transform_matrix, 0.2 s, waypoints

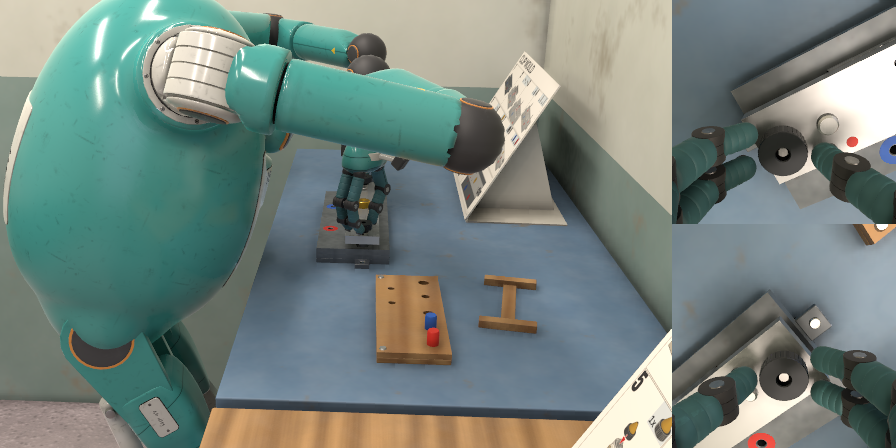R 312 -16 71, 0 2 -100, -78 -63 -1, 32, tips 0 -25 145, 12 24 147, -12 24 147. L 378 244 70, 0 0 -100, -70 -72 0, 33, tips 0 26 145, 12 -24 146, -12 -25 147. Base. Camera -16 -1275 533, 21 92 -34, 98 -21 2
right matrix: 0.631 -0.776 -0.004 0.312 -0.776 -0.631 0.016 -0.016 -0.015 -0.007 -1.000 0.071; gripper: 0.032; thumb: 0.000 -0.025 0.145; index: 0.012 0.024 0.147; middle: -0.012 0.024 0.147
left matrix: 0.717 -0.697 0.001 0.378 -0.697 -0.717 -0.002 0.244 0.002 0.001 -1.000 0.070; gripper: 0.033; thumb: 0.000 0.026 0.145; index: 0.012 -0.024 0.146; middle: -0.012 -0.025 0.147
base: 0.000 0.000 0.000

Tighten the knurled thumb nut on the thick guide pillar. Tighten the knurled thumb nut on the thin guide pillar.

right matrix: 0.937 -0.348 0.000 0.312 -0.348 -0.937 0.016 -0.016 -0.006 -0.015 -1.000 0.071; middle: -0.012 0.023 0.147
left matrix: 0.969 -0.246 0.002 0.379 -0.246 -0.969 -0.001 0.243 0.002 0.001 -1.000 0.070; thumb: 0.000 0.025 0.145
